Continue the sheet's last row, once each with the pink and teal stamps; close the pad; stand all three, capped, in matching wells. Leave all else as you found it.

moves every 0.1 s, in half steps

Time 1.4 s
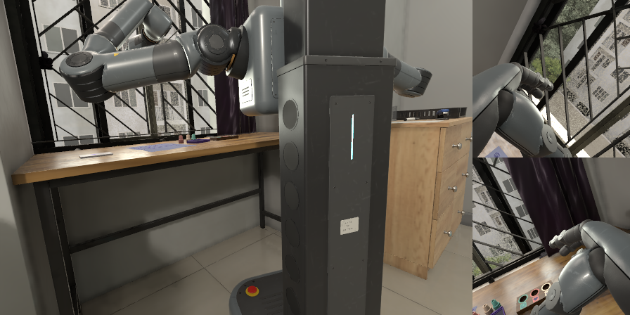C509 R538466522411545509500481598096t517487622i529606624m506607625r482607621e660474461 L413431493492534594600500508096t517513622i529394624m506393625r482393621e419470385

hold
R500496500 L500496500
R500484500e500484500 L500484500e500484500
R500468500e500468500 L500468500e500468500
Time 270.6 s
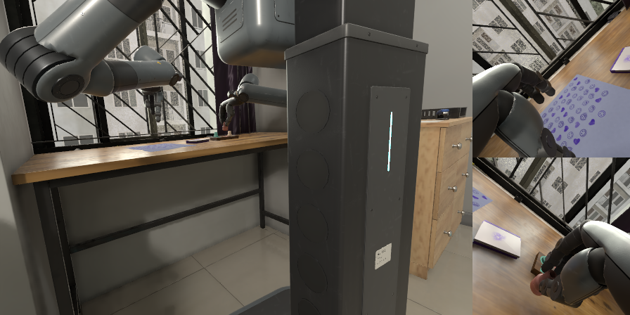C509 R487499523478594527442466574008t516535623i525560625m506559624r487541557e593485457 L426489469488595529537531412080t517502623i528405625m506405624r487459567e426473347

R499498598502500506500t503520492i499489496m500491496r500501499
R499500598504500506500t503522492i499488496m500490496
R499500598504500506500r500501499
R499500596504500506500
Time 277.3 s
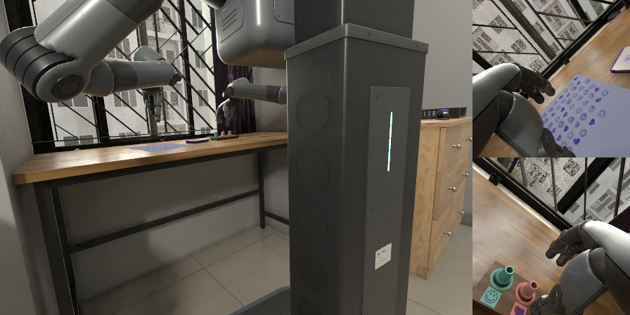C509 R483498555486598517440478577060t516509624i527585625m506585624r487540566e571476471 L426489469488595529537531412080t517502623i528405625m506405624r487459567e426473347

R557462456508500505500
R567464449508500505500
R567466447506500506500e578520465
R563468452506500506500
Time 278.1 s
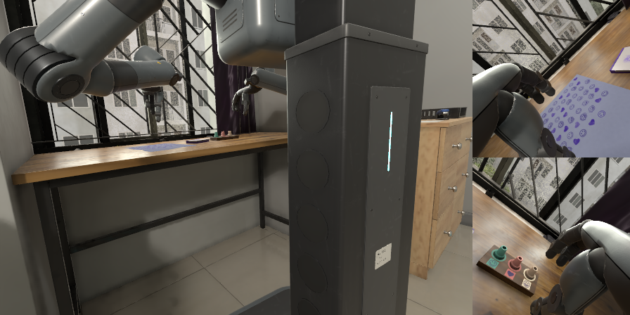C509 R506485537479594527442466574060t516509624i527585625m506585624r487540566e597483457 L426489469488595529537531412080t517502623i528405625m506405624r487459567e426474347

R506498498500500500500
hold
hold
hold
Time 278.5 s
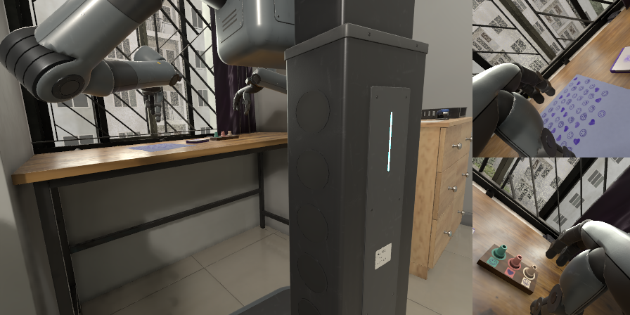C509 R507484537479594527442466574060t516509624i527585625m506585624r487540566e598483457 L426489469488595529537531412080t517502623i528405625m506405624r487459567e426474347

hold
hold
hold
hold
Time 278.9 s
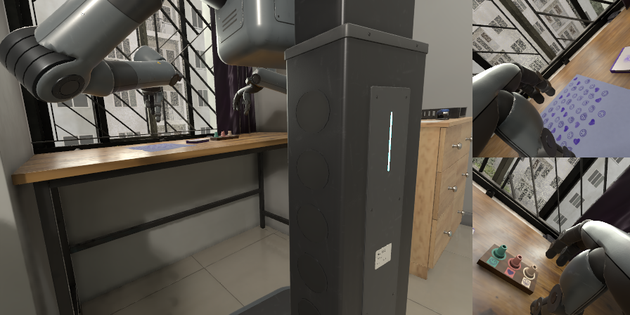C509 R507484537479594527442466574060t516509624i527585625m506585624r487540566e598483457 L426489469488595529537531412080t517502623i528405625m506405624r487459567e426474347

hold
hold
hold
hold
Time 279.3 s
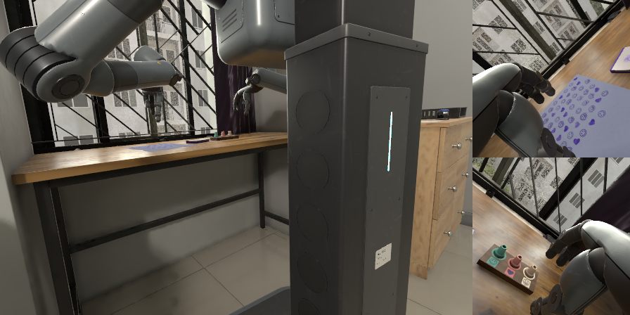C509 R507484537479594527442466574060t516509624i527585625m506585624r487540566e598483457 L426489469488595529537531412080t517502623i528405625m506405624r487459567e426474347

done
